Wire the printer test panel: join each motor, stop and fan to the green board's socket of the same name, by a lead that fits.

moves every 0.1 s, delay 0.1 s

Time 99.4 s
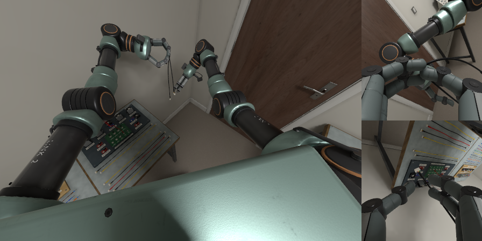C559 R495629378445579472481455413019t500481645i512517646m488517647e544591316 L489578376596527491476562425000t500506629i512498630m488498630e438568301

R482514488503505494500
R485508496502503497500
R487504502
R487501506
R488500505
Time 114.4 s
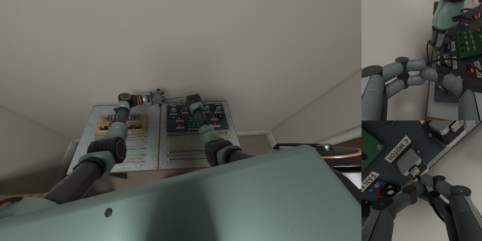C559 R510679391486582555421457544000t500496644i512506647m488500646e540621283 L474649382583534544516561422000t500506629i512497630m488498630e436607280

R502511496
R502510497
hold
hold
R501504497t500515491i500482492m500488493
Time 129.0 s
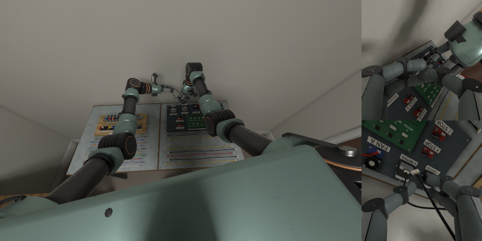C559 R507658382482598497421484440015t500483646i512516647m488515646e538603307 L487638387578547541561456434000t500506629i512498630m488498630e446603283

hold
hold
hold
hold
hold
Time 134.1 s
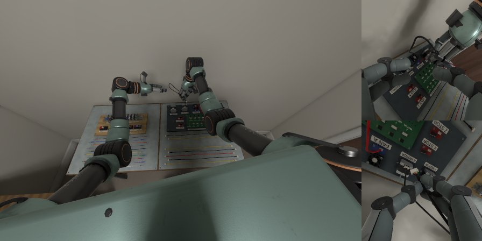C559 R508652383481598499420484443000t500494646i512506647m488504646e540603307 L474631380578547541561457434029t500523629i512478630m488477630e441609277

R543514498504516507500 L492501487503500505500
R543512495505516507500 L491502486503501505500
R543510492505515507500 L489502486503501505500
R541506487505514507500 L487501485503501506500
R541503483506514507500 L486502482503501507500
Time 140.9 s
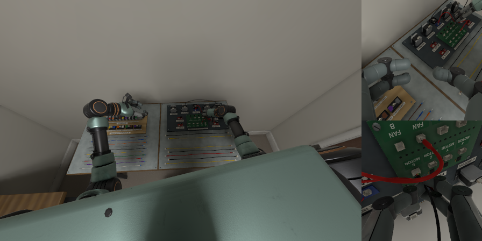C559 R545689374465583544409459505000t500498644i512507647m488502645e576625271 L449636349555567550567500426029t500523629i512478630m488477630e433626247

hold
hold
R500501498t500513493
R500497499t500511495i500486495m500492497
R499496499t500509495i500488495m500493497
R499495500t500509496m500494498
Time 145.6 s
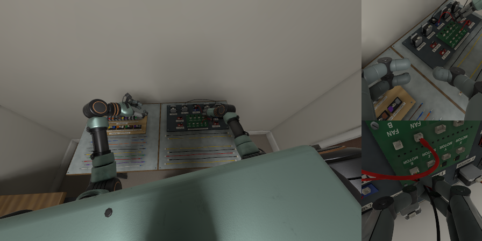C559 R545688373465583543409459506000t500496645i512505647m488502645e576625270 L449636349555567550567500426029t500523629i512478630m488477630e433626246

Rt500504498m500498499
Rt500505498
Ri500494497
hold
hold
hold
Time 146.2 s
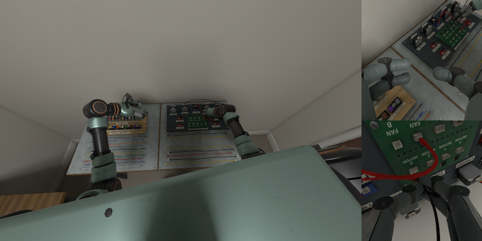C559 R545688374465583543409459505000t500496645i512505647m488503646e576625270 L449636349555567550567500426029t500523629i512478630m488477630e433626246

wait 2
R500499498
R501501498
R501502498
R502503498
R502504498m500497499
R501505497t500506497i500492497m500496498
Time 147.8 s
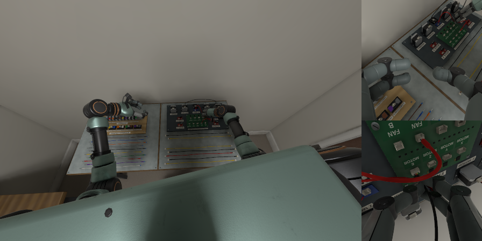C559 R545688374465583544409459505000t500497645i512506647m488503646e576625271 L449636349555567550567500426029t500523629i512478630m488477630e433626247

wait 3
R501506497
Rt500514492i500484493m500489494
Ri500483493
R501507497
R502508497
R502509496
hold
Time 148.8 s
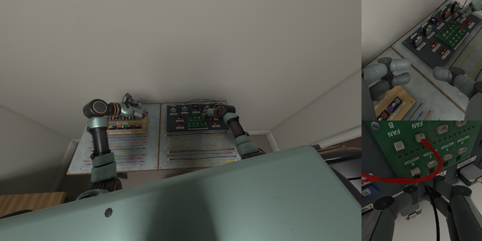C559 R545689375465582544409459505000t500499644i512506647m488502645e576625271 L449636349555567550567500426029t500523629i512478630m488477630e433626248

hold
R501504497t500511494i500485494m500491496
R500499498t500510495i500486494m500492496
R499497498t500509496i500488495m500493497
R499496499t500508496m500494497
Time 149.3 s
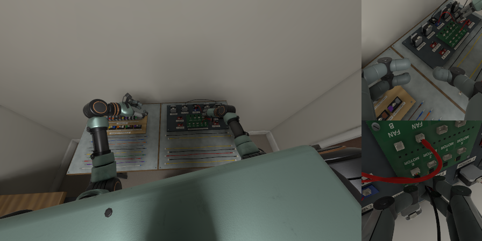C559 R545688374465583544409459505000t500498644i512506647m488502645e576625271 L449636349555567550567500426029t500523629i512478630m488477630e433626247

R499496499t500506497i500490496m500496498
Rt500503498i500493497m500498499
hold
R500497499t500504498
hold
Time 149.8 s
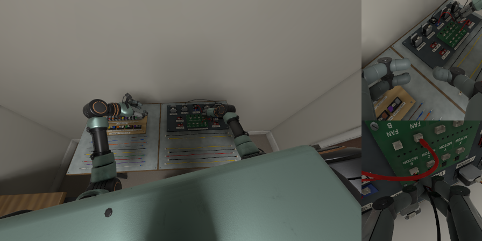C559 R545688374465583543409459505000t500496645i512505647m488503646e576625270 L449636349555567550567500426029t500523629i512478630m488477630e433626247

R501499498
R501500498
R502502498
R502503498
R502504498
R502504498t500505498i500492497m500496499
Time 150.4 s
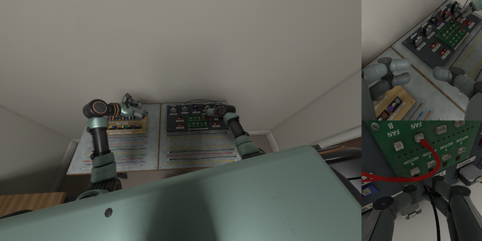C559 R545688374465583544409459505000t500497644i512505647m488503646e576625271 L449636349555567550567500426029t500523629i512478630m488477630e433626247

R502504498t500506498
Rt500507497i500491496m500495498
Ri500490496m500494497
Rt500508496i500489496
R501504497i500488495m500493496
R501505497t500509495
R501507497t500510494i500487494m500492496
Rt500511494i500486494
Rm500491496
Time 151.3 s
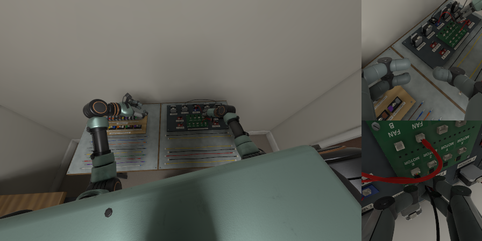C559 R545689374465583544409459505000t500499644i512506647m488502646e576625271 L449636349555567550567500426029t500523629i512478630m488477630e433626247

hold
hold
Rt500513493i500484493m500489495
Rt500514492i500483492m500488494
R502508497
R502509497
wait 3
R501504497t500511494i500484493m500491495
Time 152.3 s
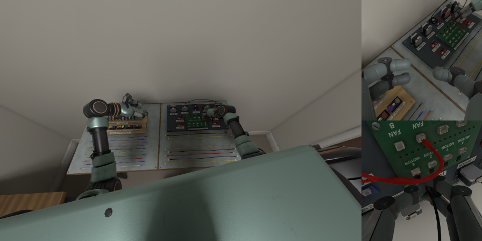C559 R545689375465582544409458505000t500499643i512507647m488502645e576625272 L449636349555567550567500426029t500523629i512478630m488477630e433626248

R500499497t500509495i500486494m500492496
R500497498t500508496i500487495m500493497
R499495499t500507496i500488495m500494497
Rt500506497i500490496m500495498
Rt500505498i500492497m500496499
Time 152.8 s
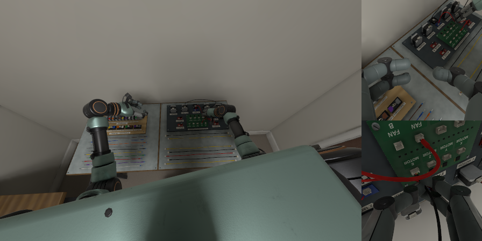C559 R545688373465583543409459506000t500498644i512505647m488502646e576625270 L449636349555567550567500426029t500523629i512478630m488477630e433626246

Rt500503499i500494498m500498499
hold
Ri500494497
R501499499
R501500498
R501501498
R502503498
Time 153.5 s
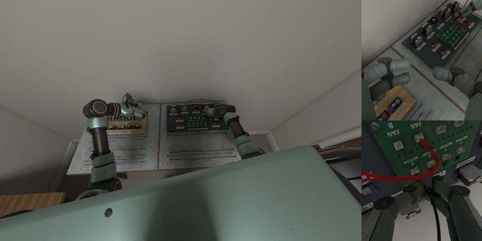C559 R545688374465583543409459505000t500497645i512505648m488503646e576625270 L449636349555567550567500426029t500523629i512478630m488477630e433626247

R502504498t500504498i500493497
R502504498t500505498i500492497m500496498
R501504498m500495498
Rt500506497i500491496
Rt500507497i500490496m500494498
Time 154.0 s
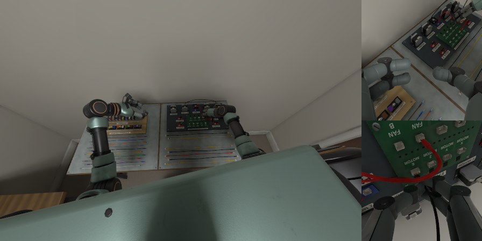C559 R545688374465583544409459505000t500498644i512506647m488503646e576625271 L449636349555567550567500426029t500523629i512478630m488477630e433626247

Rt500508496i500489495m500493497
R501504497i500488495
R501505497t500509495m500492496
R501507497
Rt500510494i500486494m500491495
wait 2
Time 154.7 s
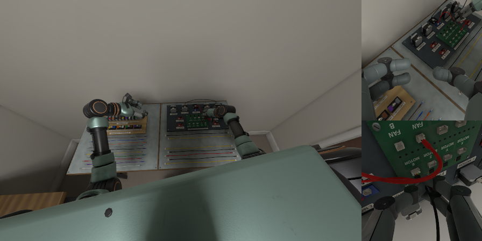C559 R545689374465583544409459505000t500499644i512506647m488502646e576625271 L449636349555567550567500426029t500523629i512478630m488477630e433626248

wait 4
Rt500512493i500484493m500490495
Rt500514492i500483492m500489494
R502508497
R502509497
hold
hold
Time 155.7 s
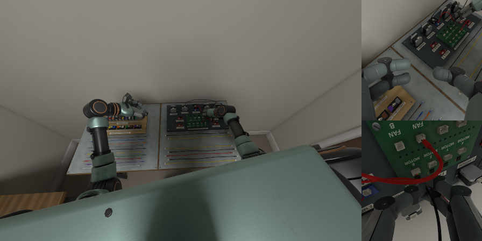C559 R545689374465582544409458505000t500500643i512507647m488502645e576625271 L449636349555567550567500426029t500523629i512478630m488477630e433626248

hold
R501504497t500511494i500484493m500491495
R500499498t500509495i500486494m500492496
R500497499t500508496i500487495m500493497
R499495499t500507496i500488495m500494497
Rt500505498i500490496m500495498
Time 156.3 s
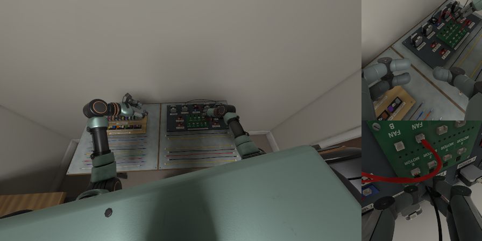C559 R545688374465583543409459506000t500499644i512506647m488502645e576625271 L449636349555567550567500426029t500523629i512478630m488477630e433626247

Rt500504498i500491496m500496498
R500496499t500506497
Rt500503498i500493497m500498499
R500499499
hold
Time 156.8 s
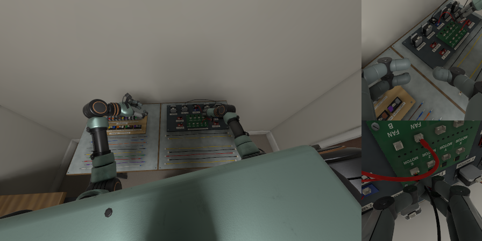C559 R545688373465583543409459506000t500497644i512505647m488502646e576625270 L449636349555567550567500426029t500523629i512478630m488477630e433626246

hold
hold
R500499499
hold
Rt500504499
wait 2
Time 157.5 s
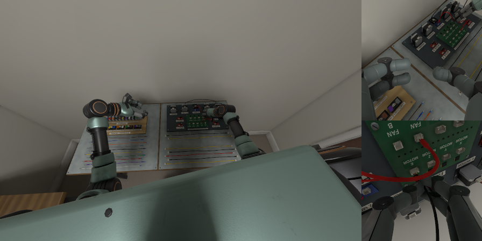C559 R545688374465583543409459505000t500497644i512505647m488502646e576625270 L449636349555567550567500426029t500523629i512478630m488477630e433626247

Rt500502499i500496498m500499500 Lt500496500i500505500m500505500
Rt500494500i500503498m500506500
Rt500487501i500510499m500512501 Lt500496500m500505500
Rt500485501i500512500m500514501 Lt500497500i500505500m500505500
Rt500486501i500512500m500511501 L500499499t500497500i500505500m500505500
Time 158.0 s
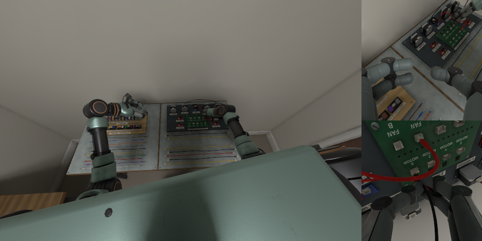C559 R545688374465583543409459505000t500493645i512507646m488506646e576625270 L449636349555567550567500426021t500520629i512482630m488482630e433626247

Rt500493500i500506500
Rt500498500 Lt500497500
Lt500500499
Lt500495497i500505498m500505498
Lt500499499i500501500m500502500
Lt500494497i500505498m500505498
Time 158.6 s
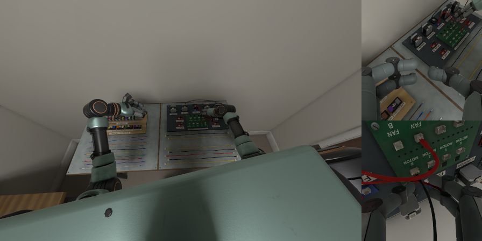C559 R545688374465583543409459505019t500481645i512518646m488517647e576625270 L449636349555567550567500426012t500516629i512487630m488487630e433626247

Lt500500502i500498501m500498501
hold
hold
R499493496500498500500
R498484490500495500500
R498477487500492500500
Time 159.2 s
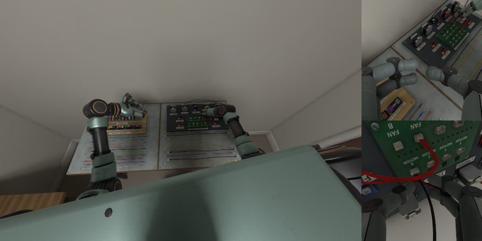C559 R545687373465583543409459505019t500481645i512518646m488517647e576625270 L449636349555567550567500426010t500514630i512487630m488487630e433626247

R498473486500490500500
R498467487500488500500
R498463489500485500500
R496463498500483500500 L497508494498500502500
R493473511499483499500 L493522485495499506500
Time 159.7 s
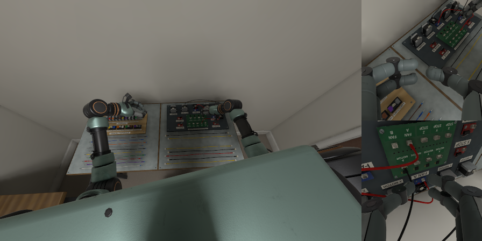C559 R543672367458583536410459487019t500481645i512518646m488517647e584623268 L449636349555567550567500426010t500514630i512487630m488487630e433626247

R489481521498483499500 L489533477492498509500
R485485526498483500500 L486538471491498511500
R481486526499483501500 L485538468490499512500
R477484523499483502500 L485537466490499512500
R475480520499482503500 L486533466490499511500
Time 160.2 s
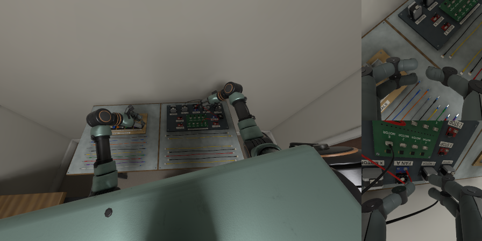C559 R537662377449584519418459461019t500481645i512518646m488517647e577618286 L443653337542581541569501428010t500514630i512487630m488487630e435628238

R474476518499482503500 L486531465490499511500
R473475514500482503500 L487527467490499510500
R473473511501482504500 L487525467490499510500
R473471507501482505500 L487523467490500509500
R473470505500483505500 L488520467491500509500
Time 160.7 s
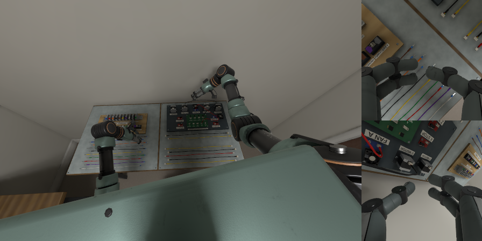C559 R524651385441581500437454438019t500481645i512518646m488517647e565607305 L436669320525593526570501429010t500514630i512487630m488487630e438630228

R474469503501483505500 L488518467491500509500
R474467500501482505500 L489517468492500508500
R475466498501482505500 L489515469492500508500
R476465496501482505500 L489513469492500508500
R477464494502483505500 L489512469491500508500
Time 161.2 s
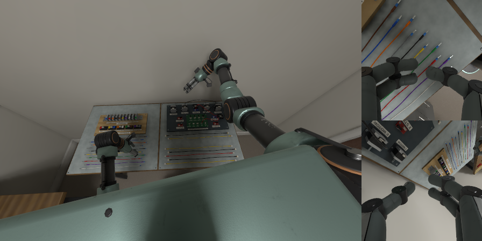C559 R510635386436575482464450421019t500481645i512518646m488517647e555593318 L430679303511599512570501428010t500514630i512487630m488487630e440630219

R478464492502483506500 L490511469491500508500
R484472493501487504500 L493507476494500506500
R493486496500494502500 L497502488
L499500496
hold
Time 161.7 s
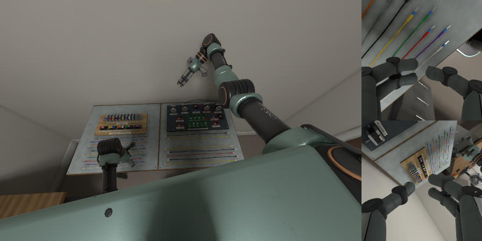C559 R501621384437571468488450414019t500481645i512518646m488517647e549580324 L425684291500600500570500428010t500514630i512487630m488487630e442629213

hold
R501499498
B500500499
B499497493
B498491482
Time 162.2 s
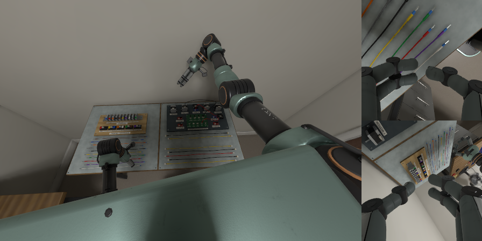C559 R501621384437571468488450414019t500481645i512518646m488517647e549580324 L425684291500600500570500428010t500514630i512487630m488487630e442629213

B497485469
B496479458
B495474446
B493469436
B492467431
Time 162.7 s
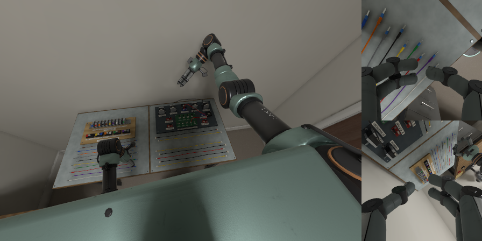C559 R502621384437571468488450414019t500481645i512518646m488517647e550580324 L426684291500600500570500428010t500514630i512487630m488487630e444629213

B491464425
L499499498500500500500 B491461419
B490461418
B490461418
B490463421
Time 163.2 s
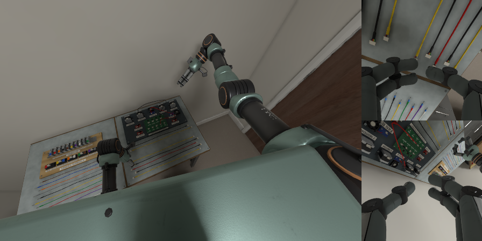C559 R501621384437571468488450414019t500481645i512518646m488517647e549580323 L425684291500600500570500428010t500514630i512487630m488487630e442629212

B492465426
B492468432
L498500498 B494472441
B494476449
B496482461
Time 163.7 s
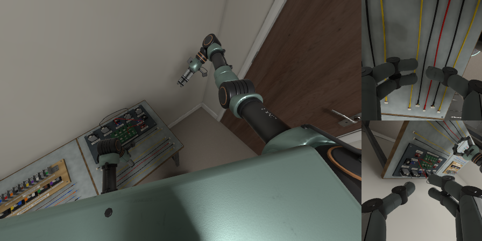C559 R501621384437570468488450414019t500481645i512518646m488517647e548580323 L425684291500600500570500428010t500514630i512487630m488487630e441629213

B497488473
B499494486
hold
hold
hold
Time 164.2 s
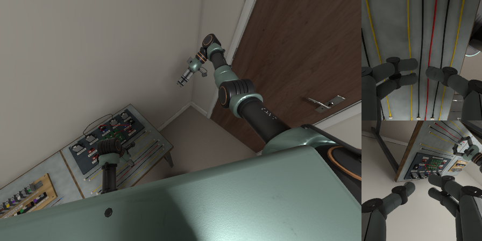C559 R501621384437570468488450414019t500481645i512518646m488517647e548580324 L424684291500600500570500428010t500514630i512487630m488487630e441629213

hold
hold
hold
hold
hold
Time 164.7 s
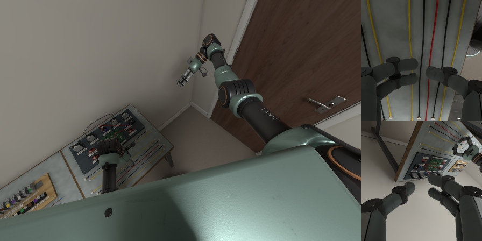C559 R501621384437571468488450414019t500481645i512518646m488517647e549580324 L425684291500600500570500428010t500514630i512487630m488487630e442629213

L500502500
L505515505
L511528510500499500500
L514532511
L512530508
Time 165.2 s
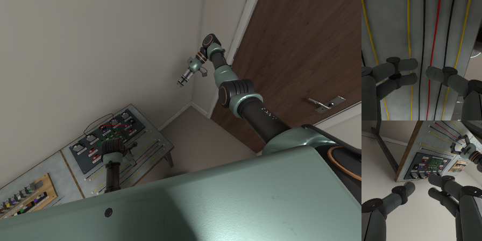C559 R501621384437571468488450414019t500481645i512518646m488517647e549580324 L427690293500600500570500429010t500514630i512487630m488487630e445629215

L508523504
L503517501
L501514499
L500513499
L500508499
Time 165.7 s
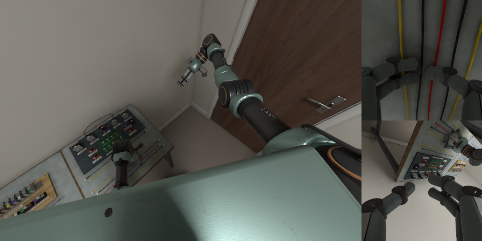C559 R501621384437571468488450414019t500481645i512518646m488517647e549580324 L431702296500600500570500429010t500514630i512487630m488487630e448629219

hold
hold
hold
Lt500496500i500504500m500504500
Lt500495500m500505500
Lt500500501i500505500
